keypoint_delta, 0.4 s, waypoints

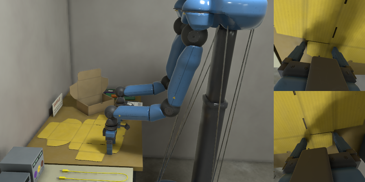R -86 783 1492, -1 100 -5, 9 5 99, 94. L -112 783 1196, 0 100 5, 9 -4 100, 94. Base. Camera 798, 1 34 94, 100 -4 0

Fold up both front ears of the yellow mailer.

R499501492500498494501503493 L500501510501497505501502505 B500500500
